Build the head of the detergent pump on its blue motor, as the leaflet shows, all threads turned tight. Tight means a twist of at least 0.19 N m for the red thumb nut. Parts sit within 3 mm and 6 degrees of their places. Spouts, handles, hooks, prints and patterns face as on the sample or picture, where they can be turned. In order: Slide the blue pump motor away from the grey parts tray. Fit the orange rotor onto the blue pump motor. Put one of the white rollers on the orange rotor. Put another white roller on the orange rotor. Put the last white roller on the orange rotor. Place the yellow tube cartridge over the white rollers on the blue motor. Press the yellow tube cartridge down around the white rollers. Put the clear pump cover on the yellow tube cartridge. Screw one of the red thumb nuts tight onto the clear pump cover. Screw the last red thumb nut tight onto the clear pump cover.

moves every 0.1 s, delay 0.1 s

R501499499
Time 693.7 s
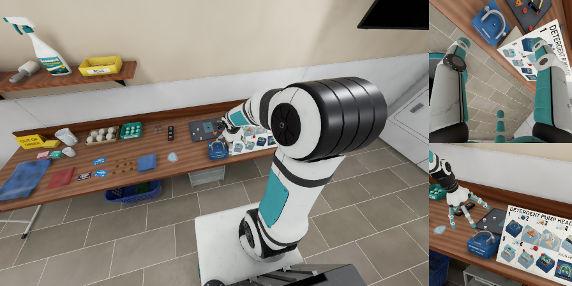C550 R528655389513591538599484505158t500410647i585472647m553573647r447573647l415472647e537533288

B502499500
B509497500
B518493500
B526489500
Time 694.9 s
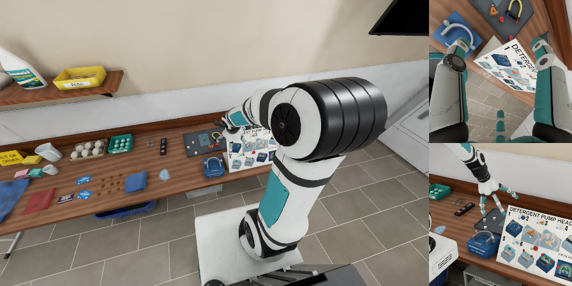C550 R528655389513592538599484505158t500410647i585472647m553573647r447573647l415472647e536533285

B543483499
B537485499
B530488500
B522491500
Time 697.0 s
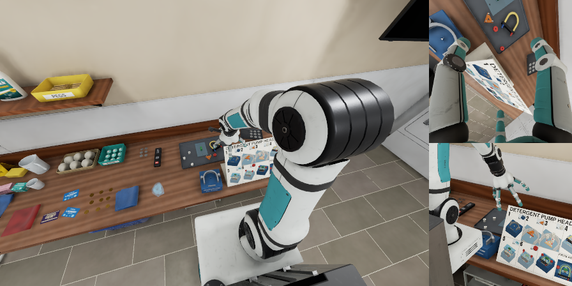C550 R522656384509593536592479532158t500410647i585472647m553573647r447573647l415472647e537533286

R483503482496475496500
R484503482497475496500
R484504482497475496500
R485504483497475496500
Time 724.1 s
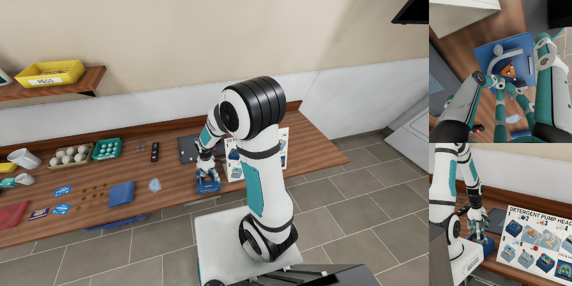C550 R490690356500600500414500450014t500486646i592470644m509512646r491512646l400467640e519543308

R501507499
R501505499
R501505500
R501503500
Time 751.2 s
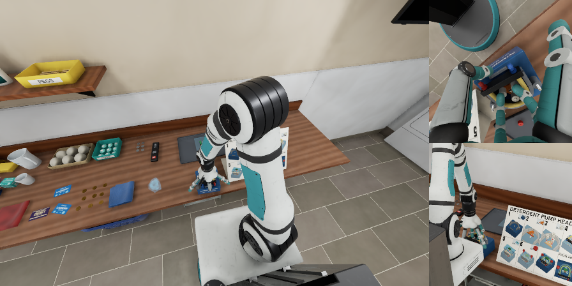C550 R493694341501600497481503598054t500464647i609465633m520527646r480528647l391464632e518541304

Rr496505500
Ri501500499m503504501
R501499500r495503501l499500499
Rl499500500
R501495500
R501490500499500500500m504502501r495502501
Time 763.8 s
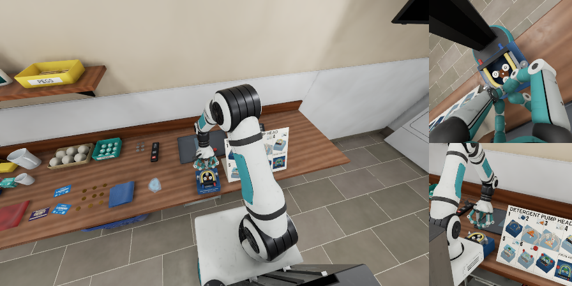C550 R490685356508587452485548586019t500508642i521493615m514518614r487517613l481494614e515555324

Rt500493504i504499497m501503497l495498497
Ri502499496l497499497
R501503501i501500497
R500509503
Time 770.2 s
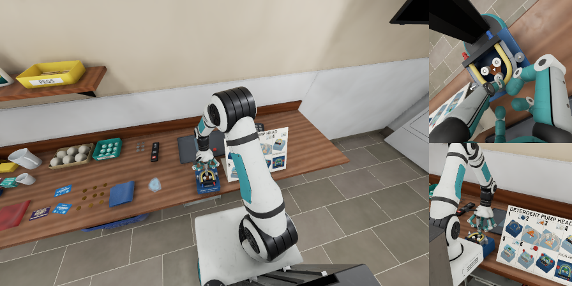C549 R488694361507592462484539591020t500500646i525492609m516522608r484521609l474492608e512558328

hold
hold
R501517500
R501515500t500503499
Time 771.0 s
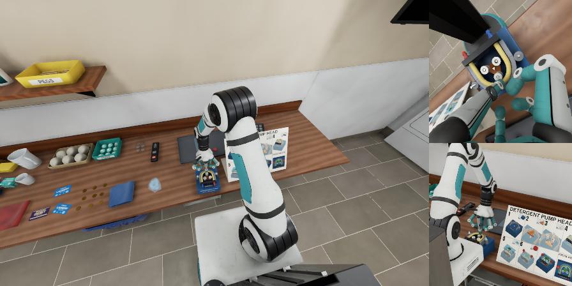C549 R488693360507592462484539591020t500499648i525492609m516522608r484521609l474492608e513557327

R501504500t500505497
R501502500t500505496
R501500501
R501498501t500503497
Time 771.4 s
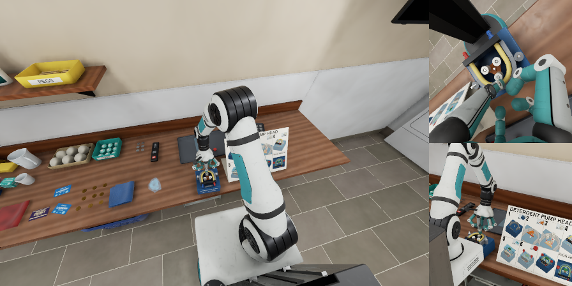C550 R489693360507592462484539591020t500500647i525492609m516522608r484521609l474492608e513557326

R501498500t500504497
hold
Rt500500501
Rt500498502
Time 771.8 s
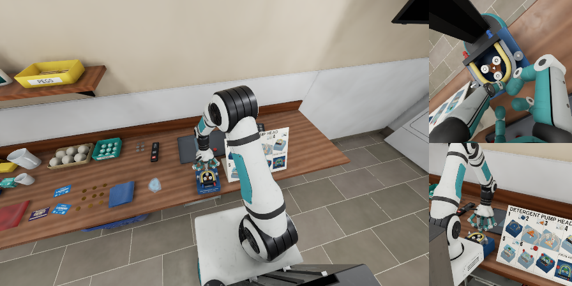C550 R489693360507592462484538591022t500503644i525492609m516522608r484521609l474492608e514556325

Rt500497502
R502498499
R502497498t500497502
Rt500499501
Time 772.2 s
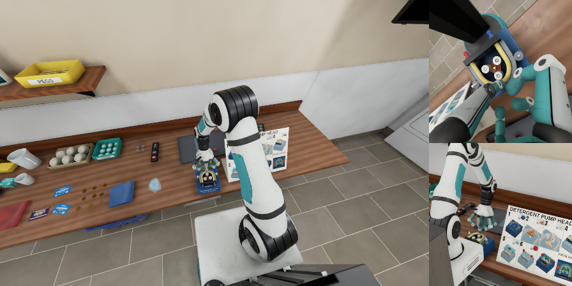C550 R489692360507592462484538591020t500500646i525492609m516522608r484521609l474492608e514556325

R501499499
Rt500501499
hold
hold
hold
R501500499
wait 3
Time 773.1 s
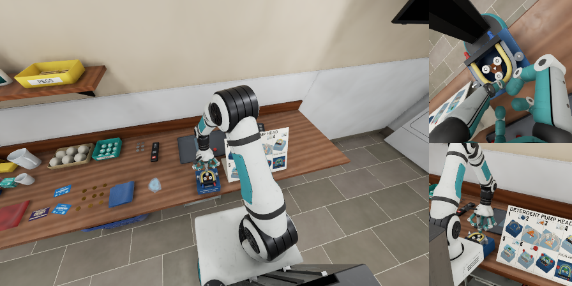C550 R489692360507592462484538591020t500500646i525492609m516522608r484521609l474492608e514556325

R501502499
R501504500
R501504500
R501504500
hold
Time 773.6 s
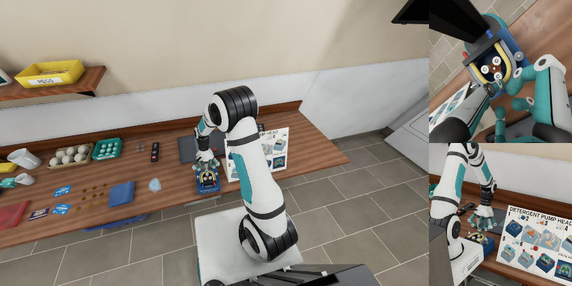C550 R489693360507592462484538591020t500500647i525492609m516522608r484521609l474492608e514556325

R501502499
Rt500501500
hold
hold
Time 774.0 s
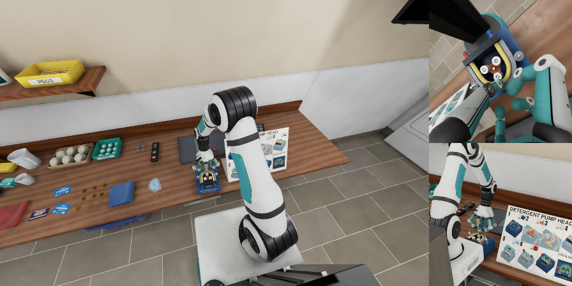C550 R489694360507592462484538591020t500499647i525492609m516522608r484521609l474492608e513557326

R502503499
R502505500t500501499
R501506500
R501506500
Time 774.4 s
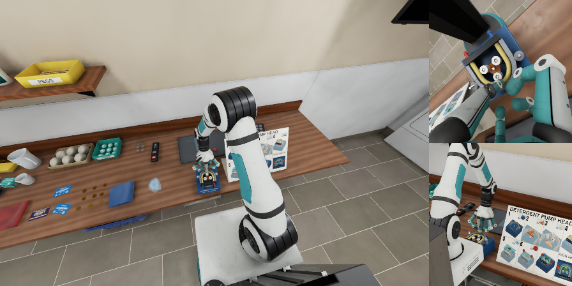C550 R489695360507592462484538591021t500499647i525492609m516522608r484521609l474492608e513557326

R501507499t500502499
R501507500
Rt500503498
Rt500504498
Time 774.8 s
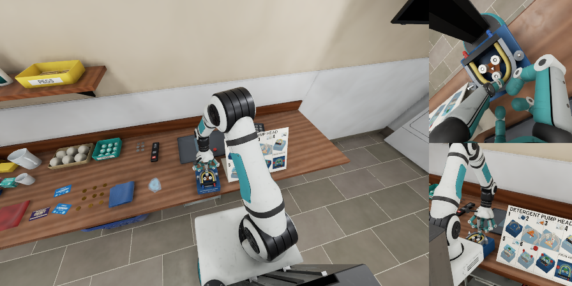C549 R489696360507592462484539591021t500498648i525492609m516522608r484521609l474492608e513558328

hold
Rt500505498
R501505499t500505497
R501498499t500505497
R501491499t500505497
R501486499504500501500t500505497
R501485498508500502500t500502499
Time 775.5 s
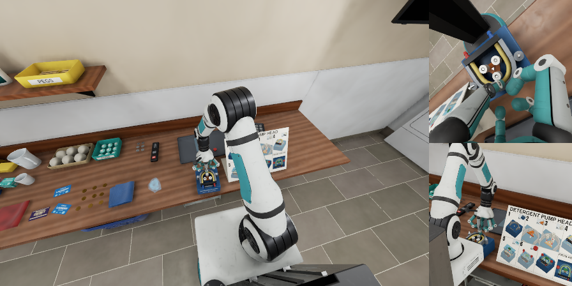C550 R489694360507592462484538591021t500501646i525492609m516522608r484521609l474492608e513557326

R500486497512500502500t500498501
R499488496516500503500t500497502
R498490496518500503500t500497502
R498491495518500503500
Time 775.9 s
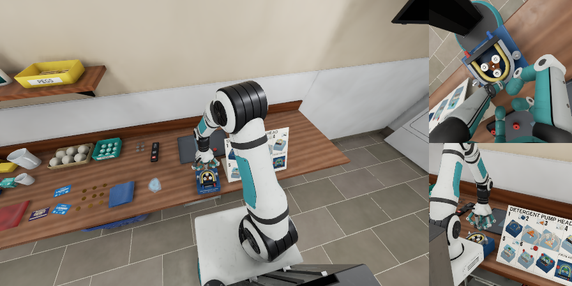C550 R488689359504598478483522596021t500502646i525492609m516522608r484521609l474492608e516549316

R498492496514500502500
R499493497509500502500
hold
hold
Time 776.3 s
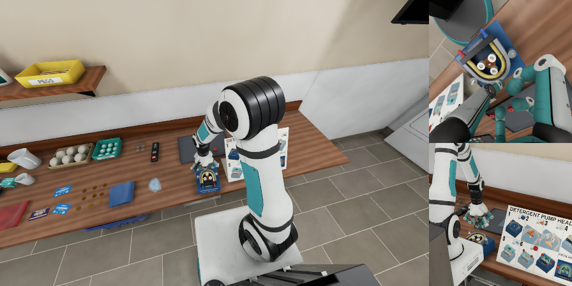C550 R487686359500600499483501598020t500500647i525492609m516522608r484521609l474492608e519542307

R501500499500500500500
R501499499
Rt500499500m500500501l500500501
Rt500487505i506498513m502503511r498503511l494498513
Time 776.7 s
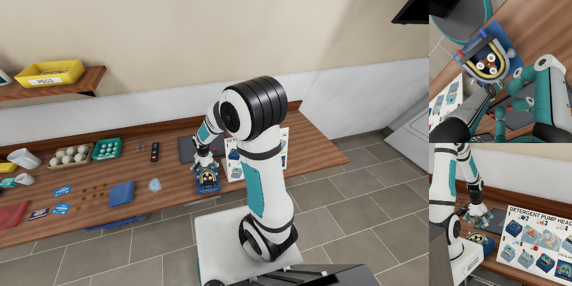C550 R487686359500600500482500598020t500500647i525492609m516522608r484521609l474492608e519542306

Rt500457510i531490533m512516531r488517531l469490533
Rt500435506i562480532m527537537r473538537l435479530
Rt500429494i569477512m533544524r468545524l426476508
Ri552483492m523531508r478531508l445482488
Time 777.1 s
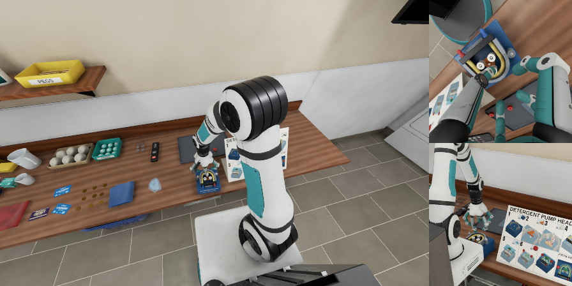C550 R487686359500600500482500598075t500459657i555482642m528538640r472538640l444482642e519542306

Rt500476492i527491487m511515500r489515500l473491486
Ri512496491m505507499r495507499
Rt500497499i508497493l496498497
R501499501500501500500t500504499m500500499r500500499
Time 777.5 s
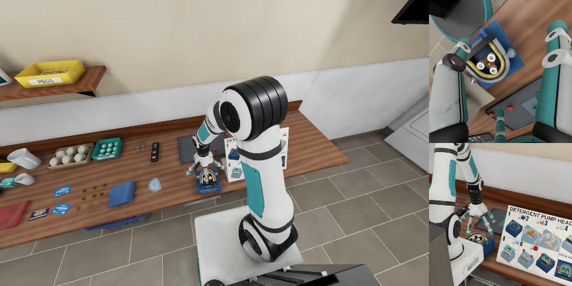C550 R487686359500600500482500598158t500411647i608465634m552571647r448571648l388464630e519542306

R500498508500507500500t500508500m497495500r503496500
R498498517500513500500t500510500i501500499m495493500r505493500
R496498530501517500500t500510500m494492500r506492500
R494498540501519500500t500508499m494492499r506492499
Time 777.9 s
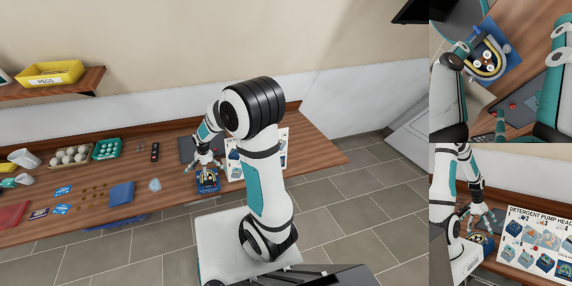C550 R486685363500600500492500600150t500419647i612463629m549567647r451568647l388463630e519543308

R493499544500518500500t500506499m494492499r506492499
R493499545500517500500t500505500m494492499r506492499
R493498544501515500500t500505500m494492500r506492500
R493498544501514501500t500506500m493491500r506491500
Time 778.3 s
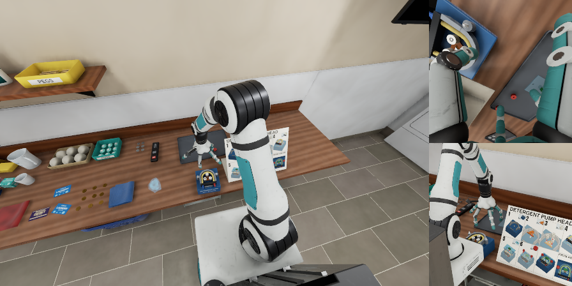C550 R483685381500600499520500598126t500428646i612463629m542557646r459557647l388463630e516550318

R493499544501516501500t500507500m493491500r506491500
R493500545501518500500t500508500m493491500r506491500
R493502544500521500500t500508500m493491500r507491500
R493505544500524500500t500508500m493491500r507491500
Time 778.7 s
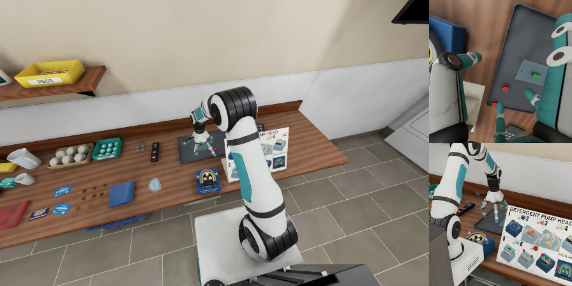C550 R479685401500600500543500590103t500437646i612463629m533546646r466547646l388463630e513559328

R493509543501527500500t500508500m493490500r507490500
R494513542501529500500t500508500m493490500r507490500
R494519538501530501500t500509500m493490500r507490500
R495526534501530501500t500510500m493491500r507491500
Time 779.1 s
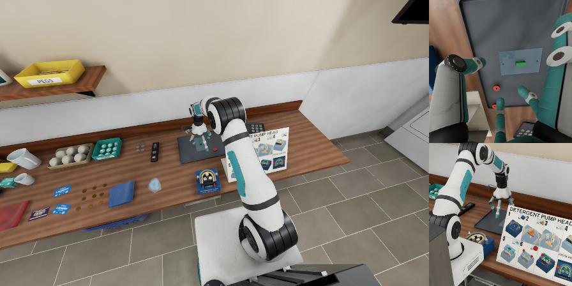C550 R476689420501600499575500567078t500447646i612463629m525535646r474535647l388463630e511575339

R496532526501527500500t500511500m493491500r507491500
R497536518501523500500t500511500m493491500r507491500
R499531510502515500500t500511500m493490500r507490500
R500523503501507500500t500511500m497496500r503495500
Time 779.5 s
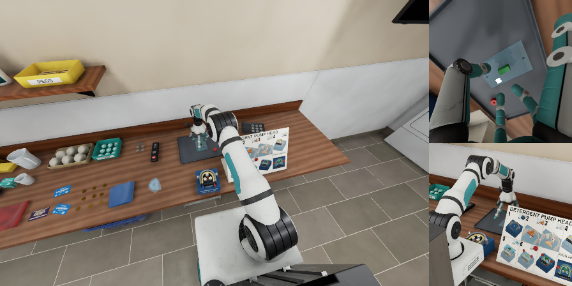C550 R473703431500600499595500532051t500460646i612463629m517524647r482525647l388463630e509594348

R501511500501502501500t500511500m497496500r503495500
R501503499t500511500
Rt500502499m498496499r503496499l499500499
Rt500508495i497501503m494491495r506491495l501501501
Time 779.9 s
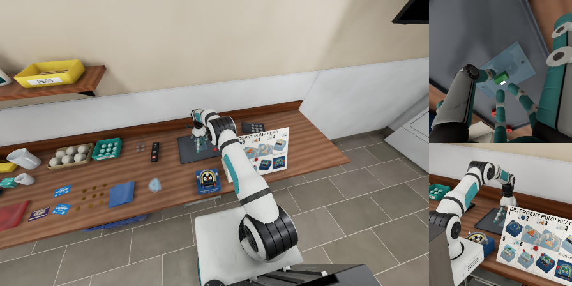C550 R473709433500600500597500525031t500474647i612463629m513518647r487518647l388463630e508599349

R501500499t500502500i501500500m500499500r500500499l499500499
R502506500t500501500i500500501m499499499r501499499
R502511501t500504498i495502504m498497498r503497498l501500500
R502511500t500499502i500500499m500500502r500500502l497499497
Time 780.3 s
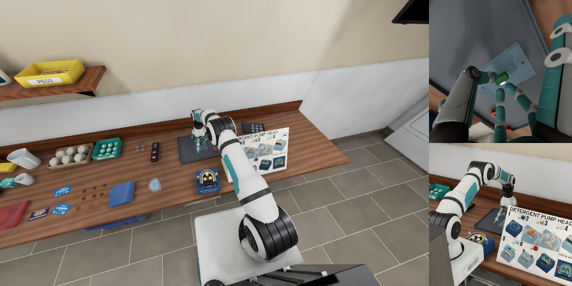C550 R473710433500600500597500526022t500478645i613463629m510514645r489514645l390464632e508600349

R501508500t500500502i502499498m500500502r500500502
Rt500500502m503504502r497504502
Rt500504501
Rt500504500
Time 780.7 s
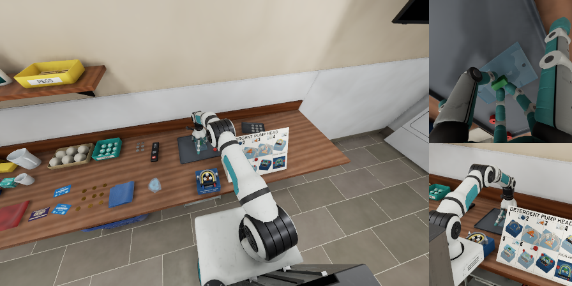C550 R473714433500600500597500526021t500479646i610464632m510514646r490514646l390464632e508603350

Rt500505500
Rt500505500
Rt500505500
Rt500505500
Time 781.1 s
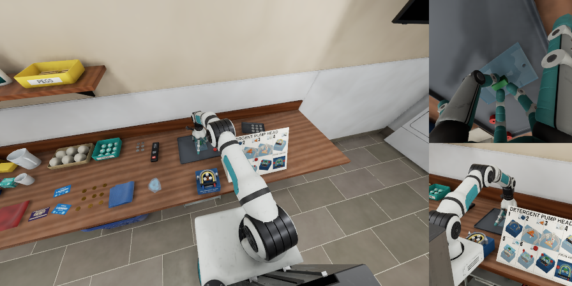C550 R473714433500600500597500526021t500485647i612463630m512516646r488516646l390464631e508603350

Rt500505500
Rt500503500l497499497
Rt500499500
Rt500494499
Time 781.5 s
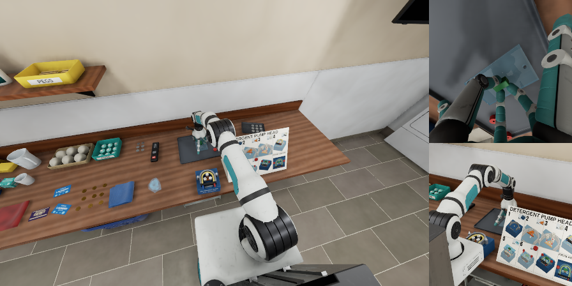C550 R473714433500600500597500526019t500489647i612463630m512517647r488517646l389464631e508603350

Rt500491499
Rt500492500
Rt500495500
R501498499
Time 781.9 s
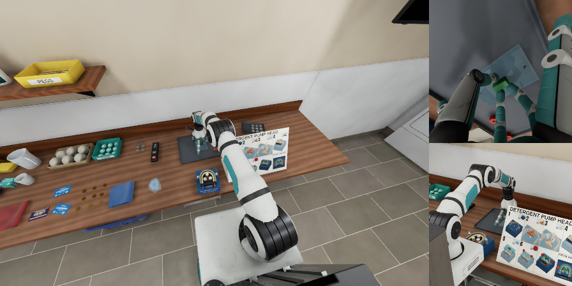C550 R473714433500600500597500526025t500481647i612463630m512517647r488517646l389464631e508603350

R501493499
R501488499
R502487499
R502488499
